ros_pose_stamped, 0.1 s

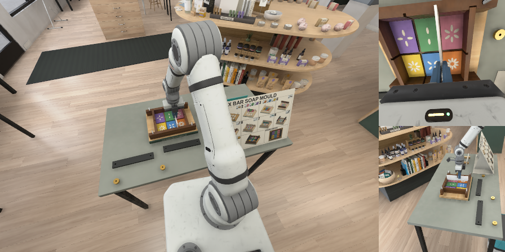R 565 122 912, 0 0 -100, 9 -100 0, 3. Base. Camera -4 137 1563, 59 -11 -80, -18 -98 0
pose: {position: {x: 0.5651, y: 0.1217, z: 0.9118}, orientation: {x: -0.999, y: -0.045, z: 0.000, w: 0.000}}
gripper: {position: 0.0030}
base: {forward: 0.0000, left: 0.0000, turn_left: 0.000}

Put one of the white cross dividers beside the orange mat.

pose: {position: {x: 0.5653, y: 0.1217, z: 0.9062}, orientation: {x: -0.999, y: -0.045, z: 0.000, w: 0.000}}
gripper: {position: 0.0001}
base: {forward: -0.0001, left: 0.0000, turn_left: 0.000}
